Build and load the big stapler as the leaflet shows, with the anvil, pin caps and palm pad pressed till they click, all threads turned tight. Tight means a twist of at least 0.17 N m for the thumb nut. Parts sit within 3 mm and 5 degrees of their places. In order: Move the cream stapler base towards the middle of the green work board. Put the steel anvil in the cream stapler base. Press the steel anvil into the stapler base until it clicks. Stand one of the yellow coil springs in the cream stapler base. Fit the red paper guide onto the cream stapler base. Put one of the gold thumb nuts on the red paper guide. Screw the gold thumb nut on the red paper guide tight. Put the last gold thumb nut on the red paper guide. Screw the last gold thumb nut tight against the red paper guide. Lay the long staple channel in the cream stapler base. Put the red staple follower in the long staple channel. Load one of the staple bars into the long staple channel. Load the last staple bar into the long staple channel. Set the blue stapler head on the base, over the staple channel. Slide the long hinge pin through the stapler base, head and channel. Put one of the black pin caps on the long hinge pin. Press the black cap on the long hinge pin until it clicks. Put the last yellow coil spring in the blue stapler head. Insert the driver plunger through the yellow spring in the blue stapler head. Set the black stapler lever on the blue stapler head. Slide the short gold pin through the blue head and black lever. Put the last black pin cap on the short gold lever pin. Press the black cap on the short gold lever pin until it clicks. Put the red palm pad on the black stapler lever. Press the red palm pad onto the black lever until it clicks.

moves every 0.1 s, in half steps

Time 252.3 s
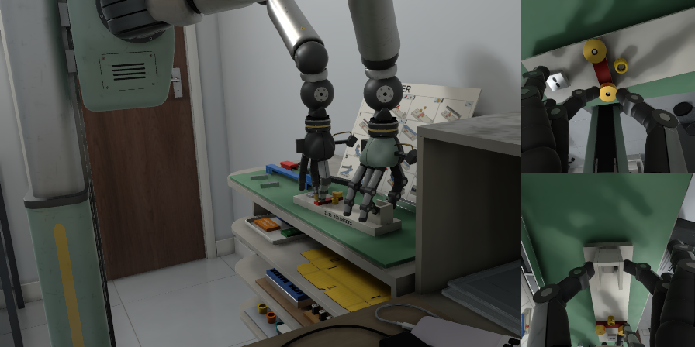C515 R562586509499600500415499447030t500476644i523578645m500524646r477578645e539469453 L531588546498600498508498400019t500519645i523422645m500483647r477422645e507465597

L498498501498612497500e501500497
L498498501498614497500
L497498499498608497500
L498496501499580498500t500490497m500514495
L498498501499550498500t500490496m500515494
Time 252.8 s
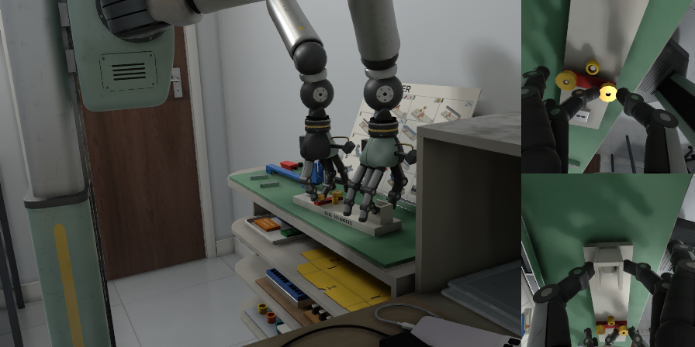C515 R562586509499600500415499447030t500476644i523578645m500524646r477578645e539469453 L531588546498600498427497432018t500519645i523422645m500483647r477422645e507461593

L498498501499522498500
hold
L498496501500500500500
Lm500515494
L498498501t500492497m500512496
Lt500497499m500504499
Lt500501500m500499500
hold
L498496501500496500500m500499500
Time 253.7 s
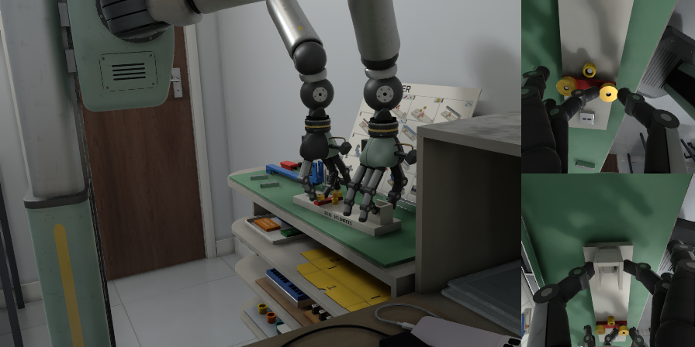C515 R562586509499600500415499447030t500476644i523578645m500524646r477578645e539469453 L531588546498600498417497444022t500521645i523422645m500482647r477422645e507460593

L498492501500482500500t500501500m500499500
L498488501500464500500t500503500m500497500
L497492502501434502500t500504500
L496496501502404503500t500502500i500492496m500497500r500492496
L497498502502392503500t500501500i500485492m500498500r500484491
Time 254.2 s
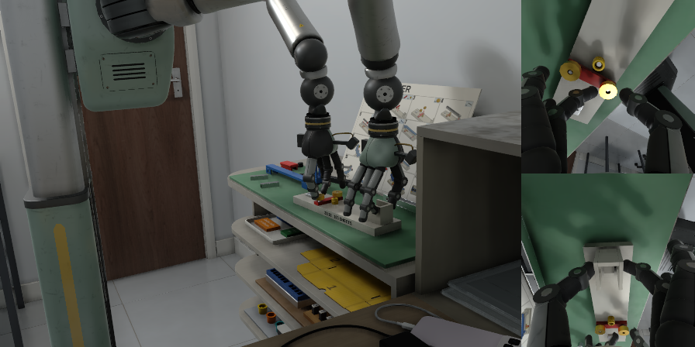C515 R562586509499600500415499447030t500476644i523578645m500524646r477578645e539469453 L531587546498600498453497412028t500524645i523421645m500479647r477421644e507463597

L497500502501388502500i500481488r500483490
L498500501501386502500i500487491m500499500r500484490
L497498499501388502500i500489492r500490493
L498498501501388502500r500493495
L496500501502388503500i500496496e499530513
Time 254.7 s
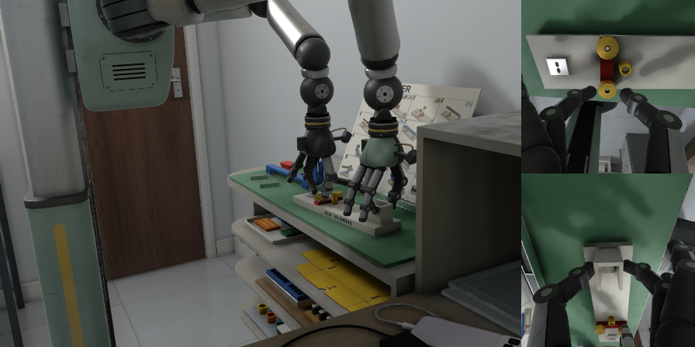C515 R562586509499600500415499447030t500476644i523578645m500524646r477578645e539469453 L531587546498600498544498410029t500524645i523400632m500477647r477400632e507473604

L497500502502388503500r500498498
L497498499502388503500i500498498
L498498501501388502500i500498498
L498500501501388502500
L498500501502388503500
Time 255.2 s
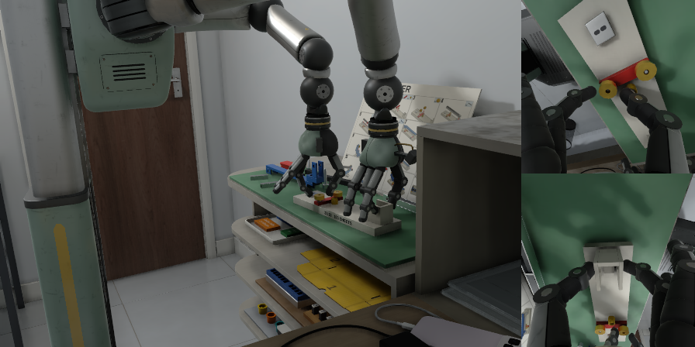C515 R562586509499600500415499447030t500476644i523578645m500524646r477578645e539469453 L531587546498600497600502504029t500524645i523401633m500477647r477399631e506482608

L498498501502390503500e498526504
L497498499502388503500i500497498
L497498499503388501500e498508501
L497498502503390501500i500496496e500502500
L497498499501388502500e502498496
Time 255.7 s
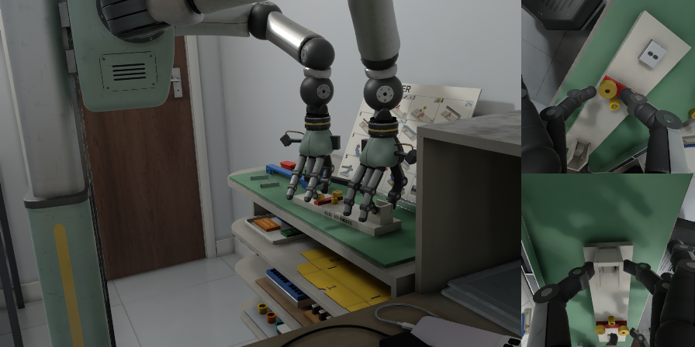C515 R562586509499600500415499447030t500476644i523578645m500524646r477578645e539469453 L531587546499600498547503588029t500524645i523400631m500477647r477399631e505486609

L496500501501388504500e500504500
L497498499502390503500e501500497
L498498501501398502500e502496496
L498498501501410502500
L497502502501432502500
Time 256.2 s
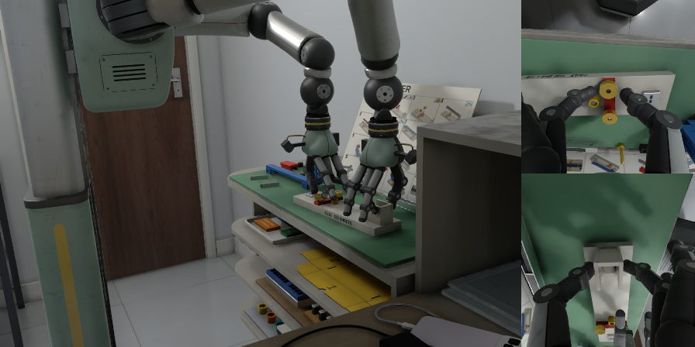C515 R562586509499600500415499447030t500476644i523578645m500524646r477578645e539469453 L531587546498600498454501589029t500524645i523398629m500477647r477399631e505487609

L496506501501454502500e501508494
L498504501500476500500
hold
hold
hold
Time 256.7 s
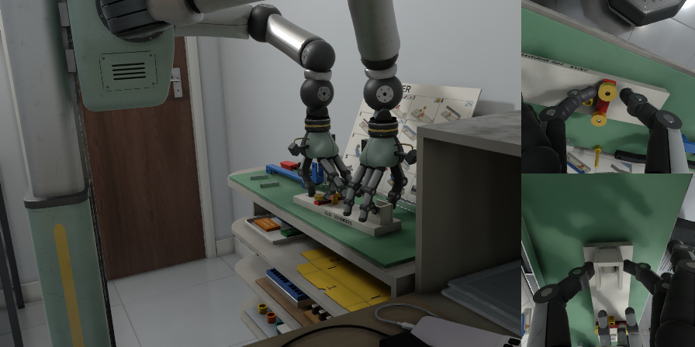C515 R562586509499600500415499447030t500476644i523578645m500524646r477578645e539469453 L531588546498600497435501576029t500524645i523398629m500477647r477399631e505488609

L499498498t500498500m500502500
Lt500495500m500506500
L497498499500502500500t500495500
L497498499500504500500t500498499m500503499r500498498
L497498499500516500500t500495498i500502502m500507497r500499499
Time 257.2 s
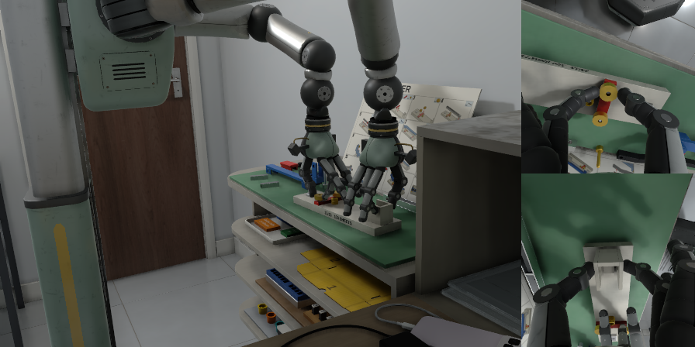C515 R562586509499600500415499447030t500476644i523578645m500524646r477578645e539469453 L531588546498600498437501577022t500521645i523398629m500482647r477399631e505488609

L498498501499536498500t500491497i500505504m500513495r500502502
L498498501499568498500t500489496i500506505m500516494r500506504
L498498501498596497500t500489496i500506505r500507506e508472487
L498498501498610497500t500489496i500506505m500515494r500506505
L498496501498612497500i500507505r500507504
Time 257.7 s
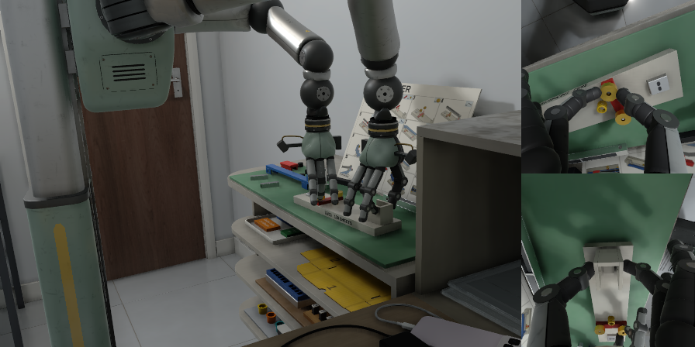C515 R562586509499600500415499447030t500476644i523578645m500524646r477578645e539469453 L531588546498600498510503599018t500519644i523406636m500484646r477407637e506482607

L499498498498612497500t500489496i500507504e506466484
L499498498498612497500i500507504r500503502
L499498498498614497500i500507504
L499498498498612497500i500507504
L499498498498612497500i500507504e503466476
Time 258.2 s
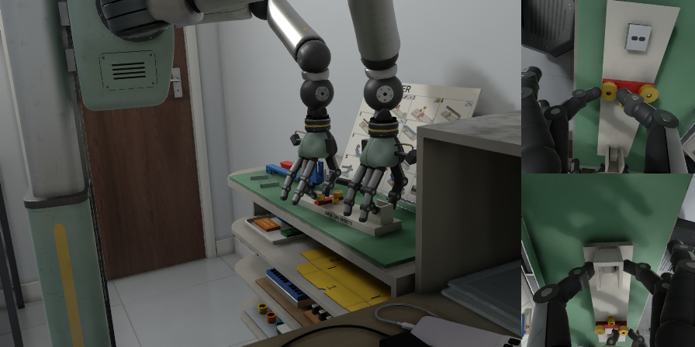C515 R562586509499600500415499447030t500476644i523578645m500524646r477578645e539469453 L531588546498600498591503541017t500519644i523416642m500484646r477414642e507474603

L499498498498612497500i500507503
L499498498498612497500
L499498498498612497500
L499498498498612497500
L498498497498612497500e500486486
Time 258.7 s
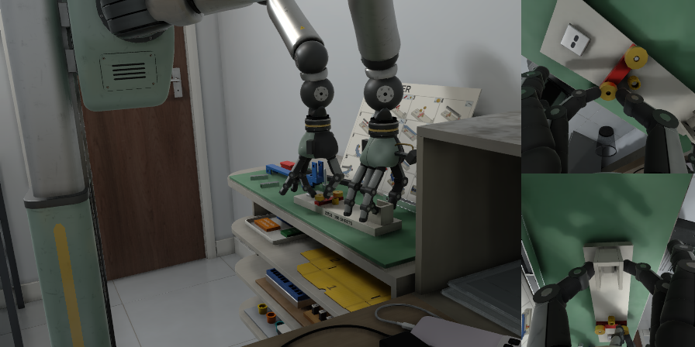C515 R562586509500600500415499447030t500476644i523578645m500524646r477578645e539469453 L531588546498600498581500442017t500518644i523422645m500484646r477414642e507465597

L496498498498612497500e501502497
L497498499499612498500e501508504
L497498499499614498500e502506499
L497498499498612497500e501502497
L497500499498612497500e501500497
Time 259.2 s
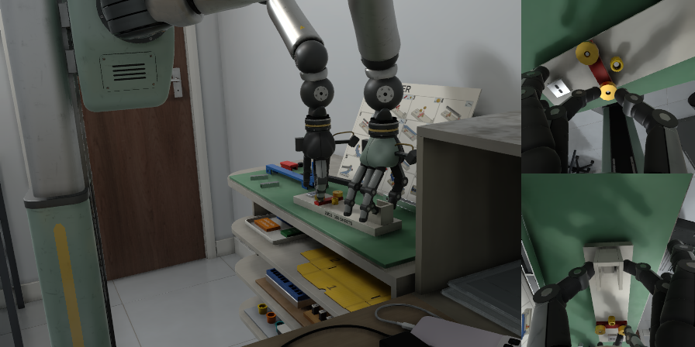C515 R562586509500600500415499447030t500476644i523578645m500524646r477578645e539469453 L531588546498600498490498400016t500517644i523422645m500483646r477413642e507464597

L497500499498614497500t500495498i500499500m500511496r500497498e501502497
L497498499499612498500t500496499i500496499m500509497r500495497
L497498499499608498500i500494498r500495496
L497498499499586498500t500496499i500494497r500495496
L497500499499562498500
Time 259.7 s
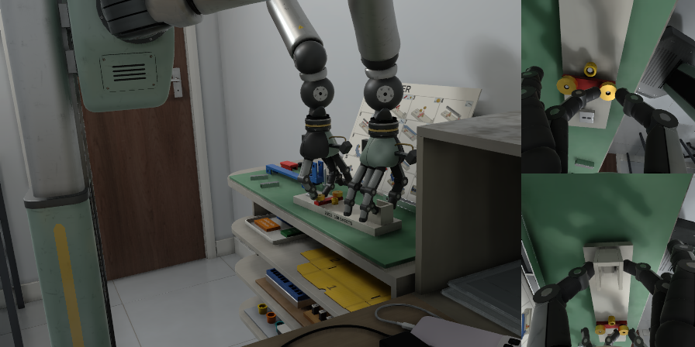C515 R562586509499600500415499447030t500476644i523578645m500524646r477578645e539469453 L531588546498600498415497448017t500518644i523416642m500483646r477409638e507460593

L497500499499534498500i500497498r500502501
Lr500504502
Lr500504503
Lr500503502
Lt500497499m500507498
Lt500499500m500502500r500500499
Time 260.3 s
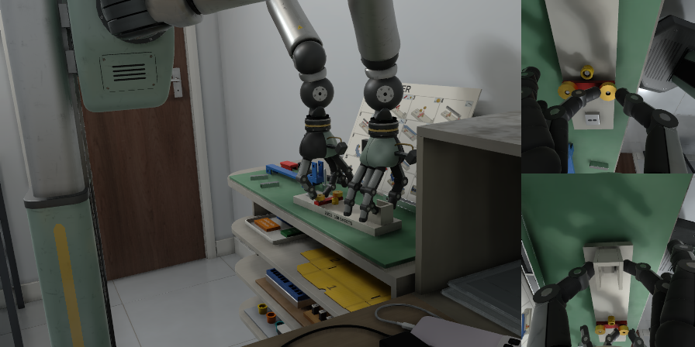C515 R562586509499600500415499447030t500476644i523578645m500524646r477578645e539469453 L531588546498600498410498456018t500518644i523414641m500483646r477413641e507459592

Lt500501500m500499500
L497498499500498500500r500498499
L498498501500494500500t500501500
L498494501500482500500t500502500m500500499
L497488502500466500500t500503500m500498500
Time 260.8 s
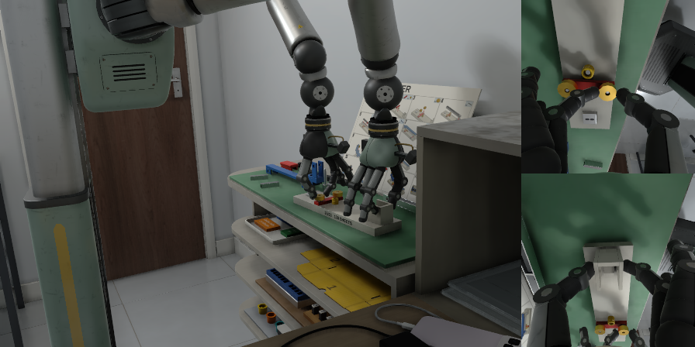C515 R562586509499600500415499447030t500476644i523578645m500524646r477578645e539469453 L531587545498600498413498451021t500520644i523414641m500481646r477411639e507459592

L497490502501434502500t500503500m500497500
L498496504501404502500t500503500i500493496r500494496
L499500503501390502500i500489493m500498500r500490493
L498500501501388502500t500502500i500488492r500489492
L497500502502388503500i500491493m500499500r500492494
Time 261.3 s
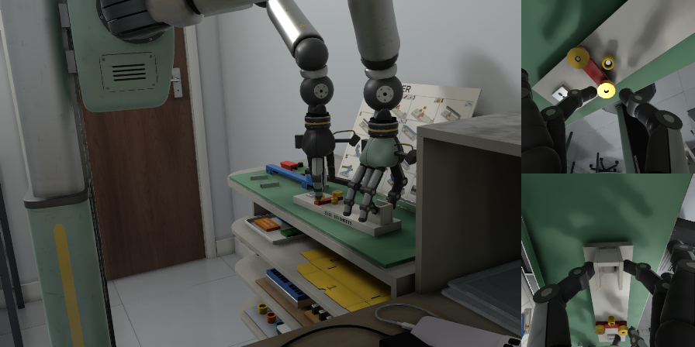C515 R562586509499600500415499447030t500476644i523578645m500524646r477578645e539469453 L531586545498600498479497402027t500523644i523404635m500478646r477402634e507466599

L497498502502388503500t500501501i500494495
L498498501501388502500i500497497r500498498
L498500501501390502500i500496496r500497498e499532513
L498500501501388502500r500497497
L497498499501388502500i500497498r500498498
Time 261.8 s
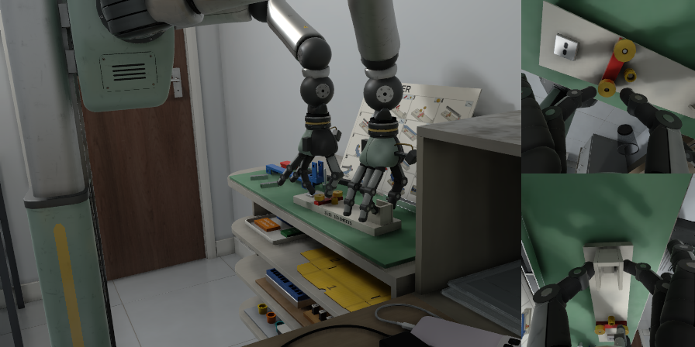C515 R562586509499600500415499447030t500476644i523578645m500524646r477578645e539469453 L531586546498600498580500441029t500524645i523401632m500478646r477398630e506475605

L496498501502388503500
L497498502502386503500i500497497
L498500501502386503500
L498500501501388502500e497528507
L498498501501390502500
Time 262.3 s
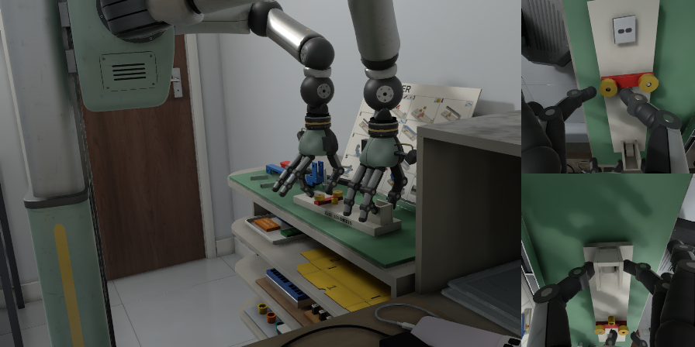C515 R562586509499600500415499447030t500476644i523578645m500524646r477578645e539469453 L531586546498600497595502531029t500524645i523398629m500478646r477398629e505484608

L496498501502388503500e496522505
L496500501502388503500e501508497
L497498499502390503500e501502497
L499498498501390502500e502496496
L498498501501388502500e502498499
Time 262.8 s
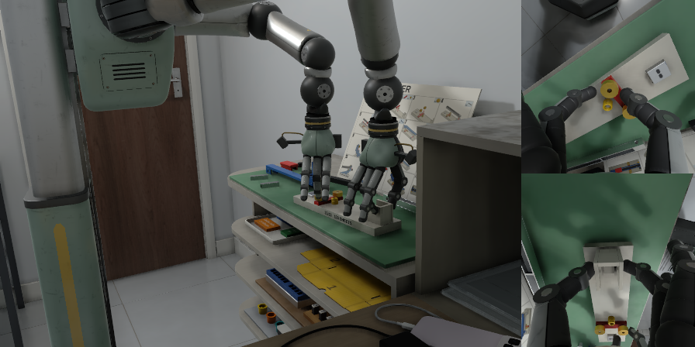C515 R562586509499600500415499447030t500476644i523578645m500524646r477578645e539469453 L531586545498600497511503599029t500524645i523397629m500478646r477398629e505486609

L498498501502386503500e502496496
L497498502502394503500
L498498501503428501500
L498500501500462500500
L497506499500472500500e501494497
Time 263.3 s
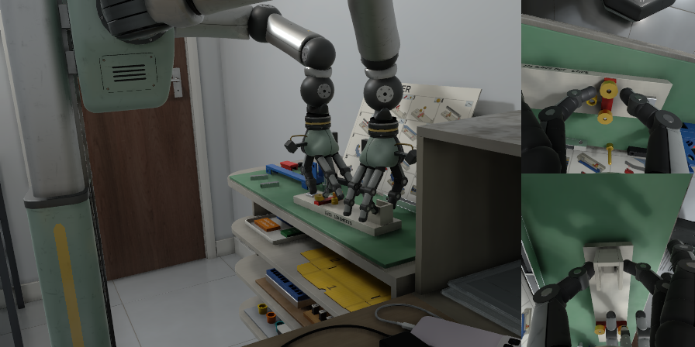C515 R562586509499600500415499447030t500476644i523578645m500524646r477578645e539469453 L531586546498600498447501585029t500524645i523397629m500478646r477398629e505488609

L496510501500470500500e505490489
L497506499500480500500e503492493
hold
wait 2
Lt500496500m500502501
L498498501500502500500t500494500m500504501
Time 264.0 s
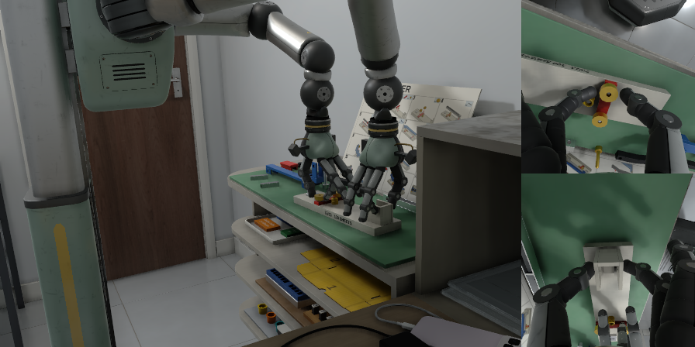C515 R562586509499600500415499447030t500476644i523578645m500524646r477578645e539469453 L531588546498600498435501576029t500524645i523397629m500478646r477398629e505486608

Lm500505500
L498498501500504500500t500498499m500502499
L498498501499516498500t500495498i500502502m500506497r500502502
L497498499499534498500t500491496i500506505m500512495r500506505
L498498501499568498500t500488496m500516494
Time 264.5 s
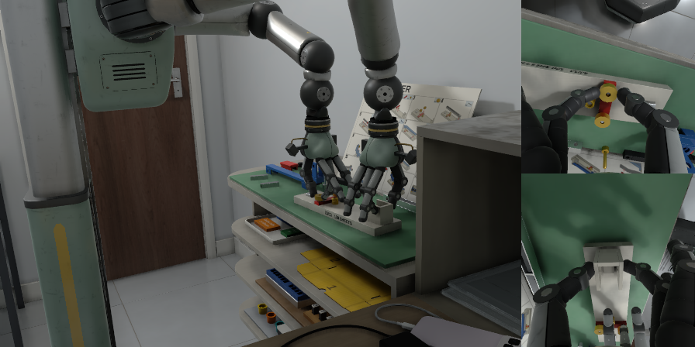C515 R562586509499600500415499447030t500476644i523578645m500524646r477578645e539469453 L531588546498600497446501584020t500520645i523399631m500483645r477399631e505485608

L500498500499598498500t500489496i500506505m500514495r500506505
L500498500498608497500t500488496i500506505m500514495r500506505e507468486
L500498500498612497500i500506505r500507505
L499498498498612497500i500507505r500507505
L499498498498612497500i500506504e504466478
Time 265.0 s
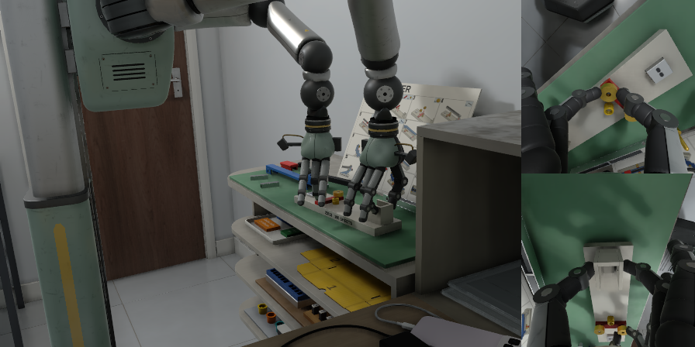C515 R562586509499600500415499447030t500476644i523578645m500524646r477578645e539469453 L531588546498600498540503591018t500519645i523408638m500484645r477409639e506478605

L499498498498612497500r500505503
L498498497498612497500i500504502
L498498497498612497500
L498498497498612497500i500504502r500503502e503466472
L498498497496612498500i500505502r500503502
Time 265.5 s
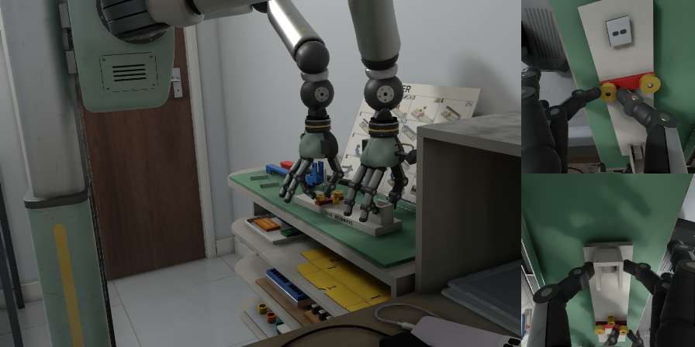C515 R562586509500600500415499447030t500476644i523578645m500524646r477578645e539469453 L531588546498600498599502511018t500519645i523415642m500484645r477414642e507468600

L497498495496612498500e501480480
L495498496498612497500i500505502m500515494r500501500e501492487
L496500498498612497500i500504502r500499499e501500494
L496500498499612498500t500490496r500500499e502508499
L496500498499612498500r500502501e502506499
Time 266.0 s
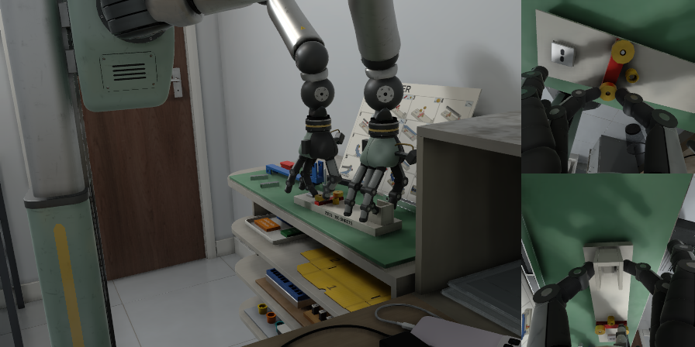C515 R562586509500600500415499447030t500476644i523578645m500524646r477578645e539469453 L531588546498600498560500420017t500518644i523422645m500483646r477416643e507465597

L494500499498614497500r500504502e501502497
L494500499498614497500e501500497
L494500499498612497500e501502497
L496500501499612498500e501508502
L497500499499612498500
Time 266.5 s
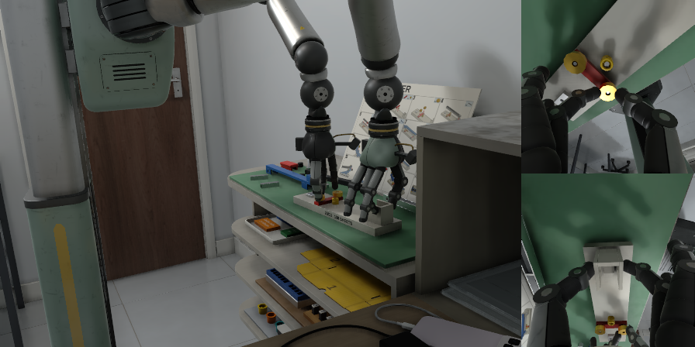C515 R562586509499600500415499447030t500476644i523578645m500524646r477578645e539469453 L531588546498600498460498408017t500518644i523422645m500483646r477420644e507465597

L497500499499608498500
L497500499499588498500
L497500499499562498500
L497498499497532499500
hold
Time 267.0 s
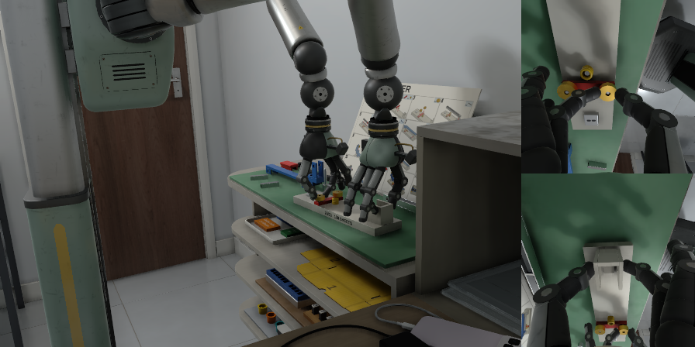C515 R562586509499600500415499447030t500476644i523578645m500524646r477578645e539469453 L531588546498600498410497456017t500518644i523422645m500483646r477420644e507460592

hold
Lt500493498m500512496r500501500
Lt500498499m500504499
L498500501t500501500m500499500r500499500
L498500501500496500500r500499500
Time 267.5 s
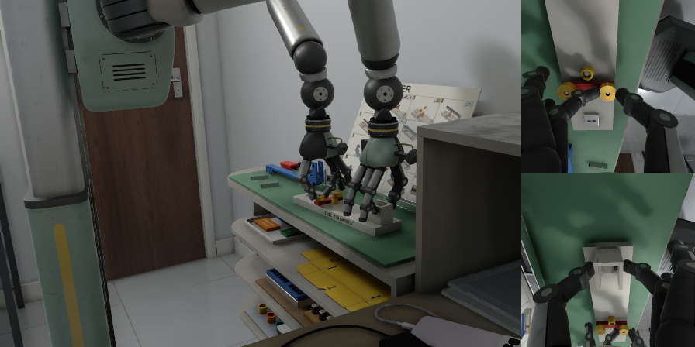C515 R562586509499600500415499447030t500476644i523578645m500524646r477578645e539469453 L531588546498600497410497456019t500519644i523422645m500482646r477421645e507460593

L498494501500484500500t500501500
L498488501500464500500m500499500
L497490502501432502500t500503500m500498500
L497496502502404503500t500504500i500492496m500497500r500493496
L498498504502392503500t500504500i500485491r500487492
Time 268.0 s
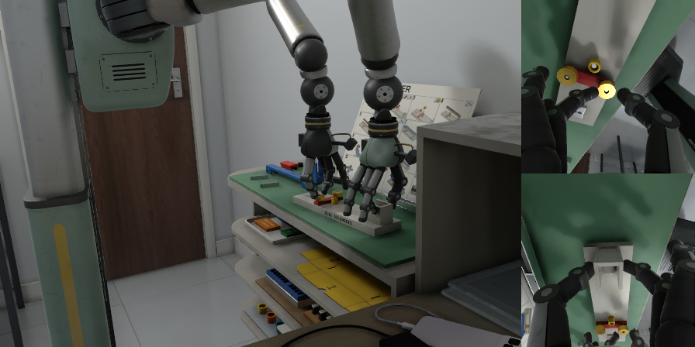C515 R562586509499600500415499447030t500476644i523578645m500524646r477578645e539469453 L531587545498600497441497419024t500521644i523421645m500480646r477419644e507463597

L499500503503388501500i500484490m500498500r500486492
L498500501503386501500i500484490m500498501r500487491
L496498501502388503500i500488492r500489492
L497498502502388503500t500501500
L498500501501390502500i500497497r500495496
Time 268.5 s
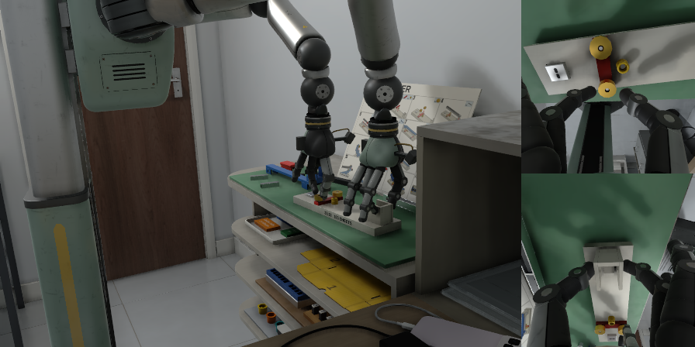C515 R562586509499600500415499447030t500476644i523578645m500524646r477578645e539469453 L531587546498600498541499409029t500524644i523399630m500477647r477400631e507473604

L498500501501388502500
L497498499502386503500i500498498e499530510
L498498501502388503500i500496496
L498498501503388501500i500496496
L496500501501388502500
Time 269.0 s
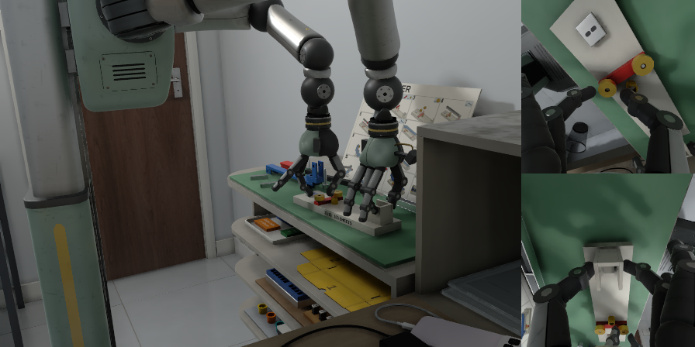C515 R562586509499600500415499447030t500476644i523578645m500524646r477578645e539469453 L531587546498600497598501479030t500524644i523401632m500477647r477398629e506482608

L496500501502388503500
L498498501502388503500e498522501
L498498501501388502500e502506496
L497498499501388502500e500504500
L497498499502390503500i500496496e501498497
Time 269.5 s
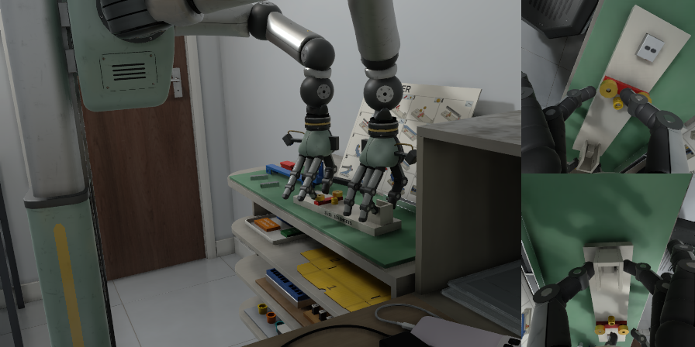C515 R562586509499600500415499447030t500476644i523578645m500524646r477578645e539469453 L531587546498600498559503581030t500524644i523401633m500477647r477398629e505487609

L497498499502388503500e501502497
L498498501501388502500e502502496
L497500502501388502500e500504500
L498498501501394502500i500496496e502498496
L497498499501426502500
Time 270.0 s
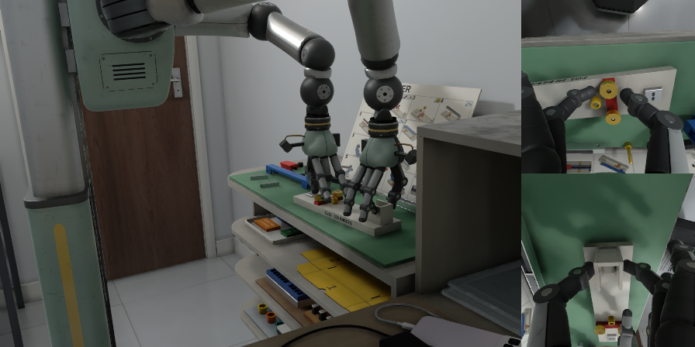C515 R562586509499600500415499447030t500476644i523578645m500524646r477578645e539469453 L531587546498600498461501592030t500524644i523402633m500477647r477398629e505486609

L497498499501462502500e501494497
L497506502500472500500
L498510501500470500500i500496496
L497508502500480500500
hold
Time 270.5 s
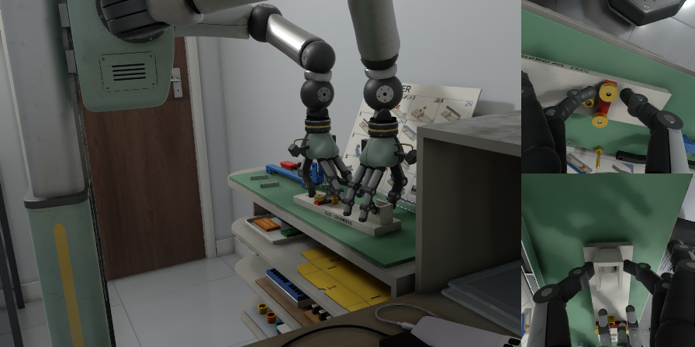C515 R562586509499600500415499447030t500476644i523578645m500524646r477578645e539469453 L531588546498600498436501577030t500524644i523402633m500477647r477398629e505488609

hold
Li500496496
Lt500499501i500495496m500502500
Lt500496501m500506500
L498498501500502500500t500496500
Lt500495500m500505500
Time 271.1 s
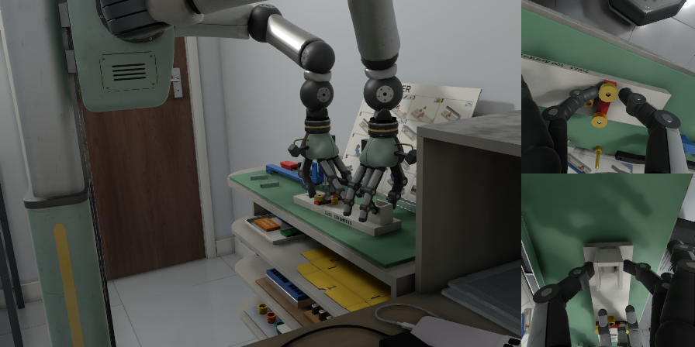C515 R562586509499600500415499447030t500476644i523578645m500524646r477578645e539469453 L531588546498600498436501577023t500522645i523399631m500481647r477398629e505488609

L497498499500504500500t500496499i500499499m500506498
L497498499500516500500t500492497i500502501m500512495r500503502
L497498499499534498500t500488495i500505504m500518492r500506505
L498498501499568498500i500507506m500517493r500506505e504478492
L498498501499596498500t500488496i500506504r500506505
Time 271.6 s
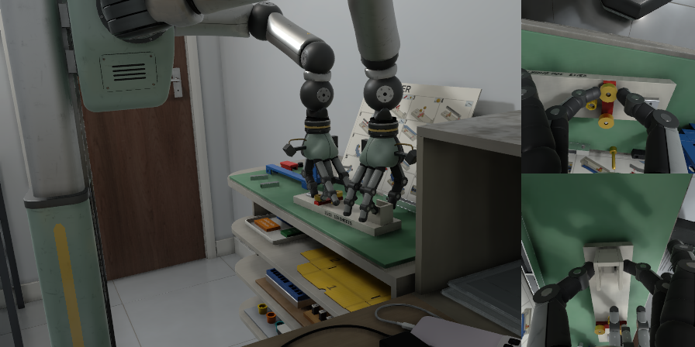C515 R562586509499600500415499447030t500476644i523578645m500524646r477578645e539469453 L531589546498600498460501591018t500520644i523406636m500484646r477402633e505485608

L500496500498610497500i500504503r500506505
Re502502506 L499496498498612497500i500503502r500507505e506468487
L499498498498612497500i500505503r500506504
L499498498498612497500i500503502
L499496498498612497500i500503502r500504502e504468481
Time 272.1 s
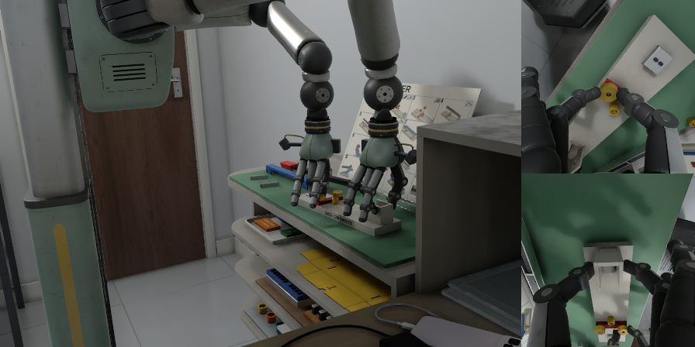C515 R562586509499600500415499447030t500476644i523578645m500524646r477578645e539469453 L531589546498600498549503587018t500520645i523412640m500484646r477411640e507477605

L499496498498612497500i500503502r500504502
L499496498498612497500i500502501r500505503e503464479
L499496498498612497500r500505503
L499498498498612497500
L499498498499612498500i500501501m500517493r500502501e502468470
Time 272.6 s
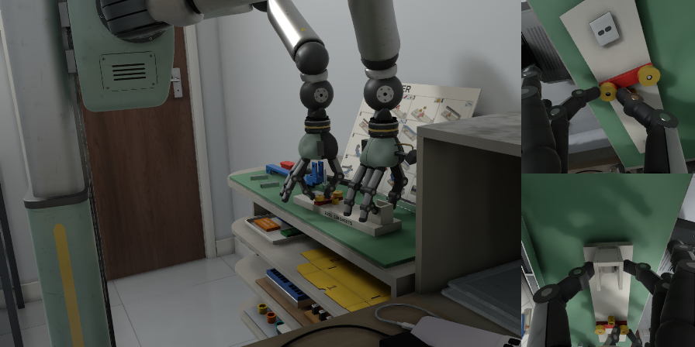C515 R562586509499600500415499447030t500476644i523578645m500524646r477578645e539469453 L531589546498600498600501490018t500519644i523415642m500483646r477418644e507468599

L499496498499612498500e501480480
L499496498498612497500e501500497
L497498499496612498500t500490496i500497498r500501500e500502500
L497498499496612498500e500502500
L497496499498612497500e501500497
